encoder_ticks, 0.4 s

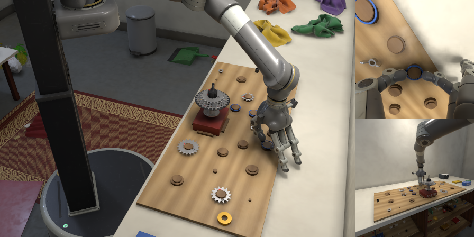R joints 11 99 -69 60 65 80 -20, 575 -443 27, 0 0 -100, 26 -97 0, 32, tips 0 -29 158, 30 111 167, 0 26 159, -30 116 165. Torso joints 918. Base. Camera 22 -1267 924, 21 74 -64, 96 -28 -1
2172,3173,1262,2731,2783,2956,1821,32,0,-29,158,30,111,167,0,26,159,-30,116,165,918,0,0,2048

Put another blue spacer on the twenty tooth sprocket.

2123,3119,1255,2837,2764,2985,1766,17,0,-27,157,30,109,169,0,21,159,-30,114,165,919,0,0,2048
